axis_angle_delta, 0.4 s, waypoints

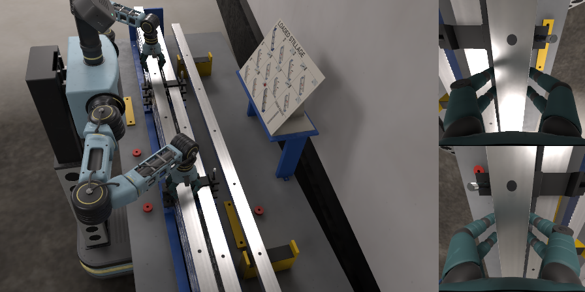R 288 -358 249, 0 0 -100, 100 2 0, 43, tips 19 -29 130, 19 30 131, -19 30 131, -19 -29 131. L 276 372 249, 0 0 -100, -100 -1 0, 43, tips 19 29 131, 19 -30 131, -19 -30 131, -19 30 131. Base. Camera 151 -1060 1265, 22 64 -74, 97 -25 8

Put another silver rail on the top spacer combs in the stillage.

right position: 0.0 -0.2 -2.0; rotation: 0.01 0.05 1.00 0.2; gripper: 2.9; thumb: 0.0 2.6 -0.9; index: 0.0 -3.9 -1.7; middle: 0.0 -3.8 -1.6; ring: 0.0 3.7 -1.6
left position: 0.0 0.0 -2.0; rotation: -0.73 -0.43 0.53 0.1; gripper: 2.8; thumb: 0.0 -2.5 -0.9; index: 0.0 3.9 -1.7; middle: 0.0 3.8 -1.6; ring: 0.0 -3.8 -1.6
base: 0.0 0.0 0.0
